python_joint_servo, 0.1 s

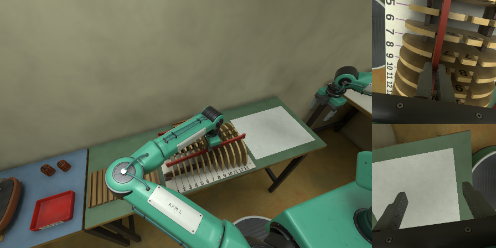R joints 132 71 -124 113 -76 91 -52, 493 -412 980, 0 0 -100, -100 1 0, 82. L joints 109 44 -104 114 102 -84 157, 515 179 938, -1 0 -100, 100 -1 -1, 7. Torso joints 530. Base. Camera 106 392 1646, 63 -17 -76, -31 -95 -5
right.servo_j([2.305, 1.238, -2.165, 1.967, -1.324, 1.588, -0.899])
right.gripper.move(0.082)
left.servo_j([1.898, 0.768, -1.813, 1.992, 1.788, -1.472, 2.743])
left.gripper.move(0.007)
torso.move(0.530)
base.move(0.000, 0.000, 0.000)

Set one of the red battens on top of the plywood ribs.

right.servo_j([2.306, 1.239, -2.164, 1.967, -1.324, 1.589, -0.899])
left.servo_j([1.893, 0.763, -1.845, 1.998, 1.769, -1.438, 2.747])
left.gripper.move(0.004)
